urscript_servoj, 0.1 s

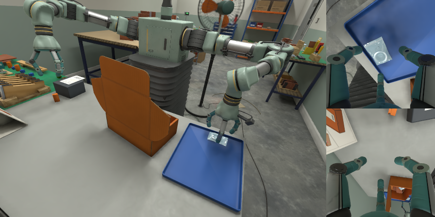R joints 111 47 -108 92 -101 87 52, 567 -258 199, 18 18 -97, -81 59 -4, 73, tips 0 -45 147, 38 22 147, -38 22 147. L joints 112 86 -123 115 -122 95 7, 347 474 52, -1 0 -100, 99 11 -1, 94, tips 0 55 146, 48 -27 146, -48 -27 147. Torso joints 258. Base. Camera 917 475 476, -75 -37 -55, -49 87 8
servoj([1.9404, 0.8242, -1.8773, 1.5990, -1.7554, 1.5162, 0.9149]) # right
rq_move(124) # right
set_thumb([0.000, -0.045, 0.147]) # right
set_index([0.038, 0.022, 0.147]) # right
set_middle([-0.038, 0.022, 0.147]) # right
servoj([1.9490, 1.5002, -2.1543, 2.0088, -2.1272, 1.6511, 0.1165]) # left
rq_move(86) # left
set_thumb([0.000, 0.055, 0.146]) # left
set_index([0.048, -0.027, 0.146]) # left
set_middle([-0.048, -0.027, 0.147]) # left
set_torso([0.258])
set_base([0.000, 0.000, 0.0000])

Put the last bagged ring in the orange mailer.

rq_move(123) # right
set_index([0.039, 0.023, 0.147]) # right
set_middle([-0.038, 0.023, 0.147]) # right
servoj([1.9140, 1.4924, -2.1663, 1.9966, -2.1257, 1.5845, 0.1098]) # left
rq_move(75) # left
set_thumb([0.000, 0.058, 0.146]) # left
set_index([0.051, -0.029, 0.146]) # left
set_middle([-0.050, -0.029, 0.146]) # left
set_base([0.000, 0.000, 0.0005])
